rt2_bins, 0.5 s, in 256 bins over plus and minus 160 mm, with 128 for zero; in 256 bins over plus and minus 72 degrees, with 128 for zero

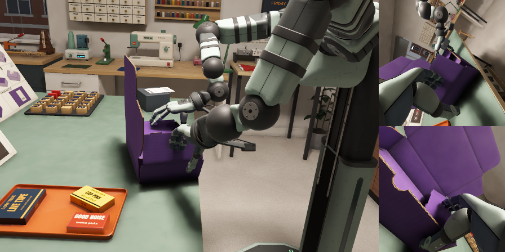R 495 -1 60, 41 -3 -91, 90 19 40, 81, tips 13 -8 103, 18 89 104, 4 90 105, -10 90 102. L 444 283 102, 28 -23 -93, -27 91 -30, 59, tips 13 -4 104, 18 -76 105, 3 -75 105, -11 -76 102. Base. Camera 472 964 442, -5 -93 -36, -100 3 5

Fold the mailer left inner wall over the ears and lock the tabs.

0 128 128 128 128 128 128 35 128 128 128 128 128 128 128 128 128 128 128 128 140 84 124 132 119 131 65 128 128 128 128 128 128 128 127 129 128 128 128 128 128 128
